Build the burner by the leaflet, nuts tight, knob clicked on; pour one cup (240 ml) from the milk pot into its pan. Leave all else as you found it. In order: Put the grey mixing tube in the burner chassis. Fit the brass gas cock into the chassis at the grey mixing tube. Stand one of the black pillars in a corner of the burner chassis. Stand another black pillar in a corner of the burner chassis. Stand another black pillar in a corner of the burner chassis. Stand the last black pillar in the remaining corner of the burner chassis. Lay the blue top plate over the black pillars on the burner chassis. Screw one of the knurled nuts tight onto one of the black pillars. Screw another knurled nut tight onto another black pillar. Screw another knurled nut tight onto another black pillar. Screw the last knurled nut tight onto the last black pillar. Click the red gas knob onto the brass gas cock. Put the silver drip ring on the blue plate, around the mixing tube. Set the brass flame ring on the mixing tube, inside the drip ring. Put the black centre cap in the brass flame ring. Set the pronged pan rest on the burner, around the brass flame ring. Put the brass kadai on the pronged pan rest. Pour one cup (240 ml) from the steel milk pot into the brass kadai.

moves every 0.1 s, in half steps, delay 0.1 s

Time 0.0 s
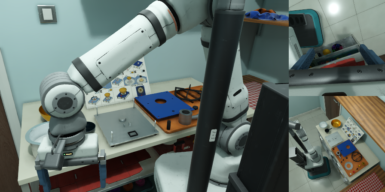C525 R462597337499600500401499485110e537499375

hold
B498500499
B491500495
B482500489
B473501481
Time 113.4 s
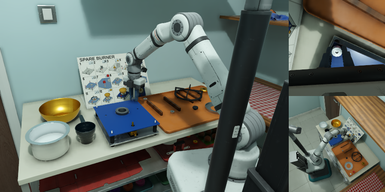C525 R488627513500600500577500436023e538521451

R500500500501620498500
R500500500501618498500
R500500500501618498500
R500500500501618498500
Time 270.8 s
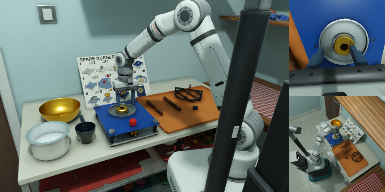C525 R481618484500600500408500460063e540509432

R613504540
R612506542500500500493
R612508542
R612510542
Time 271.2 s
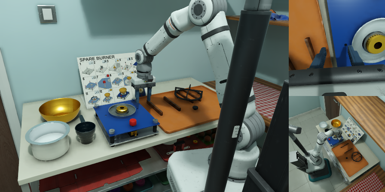C525 R503618492499600500408500460049e551505433

R613512540
R611512541
R611512541
R611512541
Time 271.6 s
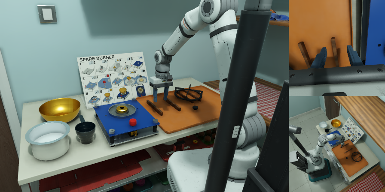C525 R526620500499600500408499460049e560504436

R613512540
R613512540
R612514542
R611514541
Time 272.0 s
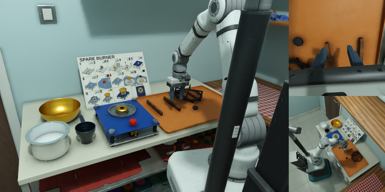C525 R549623509500600500408500460049e569504440

R607514540
R597510537
R575508529
R548506519
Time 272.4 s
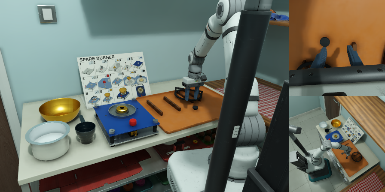C525 R571625517500600500408500460049e577506446

R522502510
hold
hold
hold
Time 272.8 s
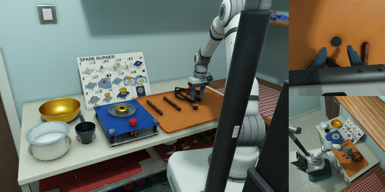C525 R577626519500600500408500460049e580508448

hold
R500514500
R502530501
R503552499
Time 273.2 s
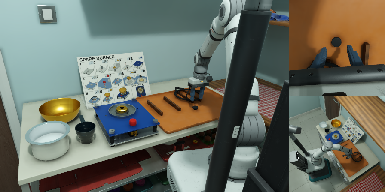C525 R577628519500600500408500460049e579508449

R503562499
R501554498
R500536500
R500516500500500500500
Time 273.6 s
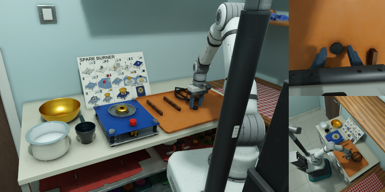C525 R577639519500600500408500460049e579512455

hold
hold
hold
R500500500500500500495
hold
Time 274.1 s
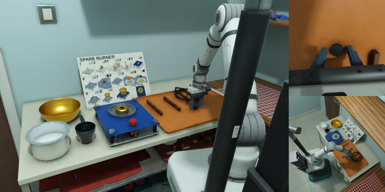C525 R577640519500600500408500460049e579513456

hold
R500498500500500500495
hold
R500500500500500500495
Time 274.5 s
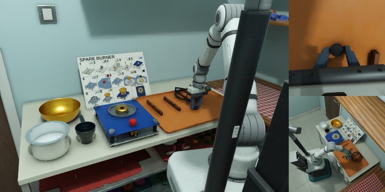C525 R577640519500600500408500460039e579513456

hold
R500500500500500500495
hold
R500498500500500500495
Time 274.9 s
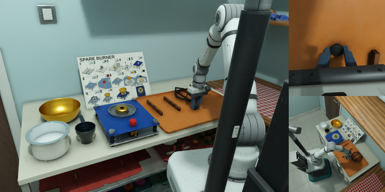C525 R577640519500600500408500460030e579513456

hold
R500498500500500500495
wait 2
R501486498
R500468500
R500438500
R498412499
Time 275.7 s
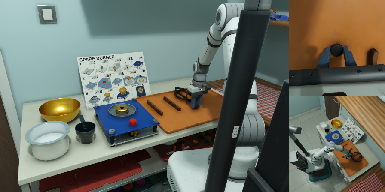C525 R577638519500600500408500460030e579512455

R491396497
R475398493
R443428482
R412462473
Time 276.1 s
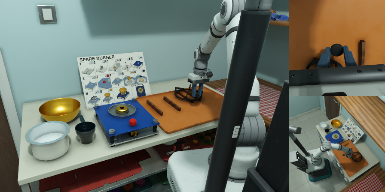C525 R575619519500600500408500460030e579505444

R393488466
R389498467
R389504465
R389504465
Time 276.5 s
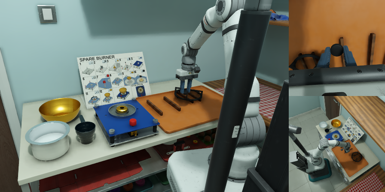C525 R556614513501600500408501460030e572503438

R389502467
R391502467
R391502467
R389504465
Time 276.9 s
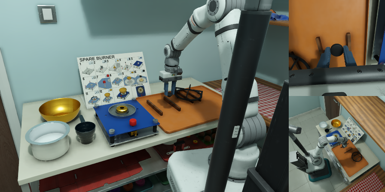C525 R533614506501600500408501460030e564503436

R389504465
R389502467
R391502467
R389502467
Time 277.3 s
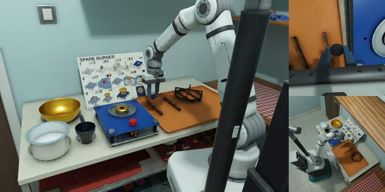C525 R511615499501600500408500460030e554505435

R389502467
R391502466
R397502468
R406502471
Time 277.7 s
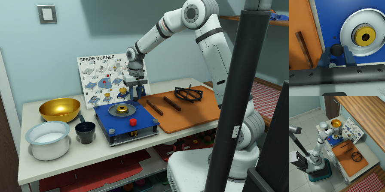C525 R488616492500600500408500460030e543509435

R429502479
R453502488
R479498495
R492498497500500500500
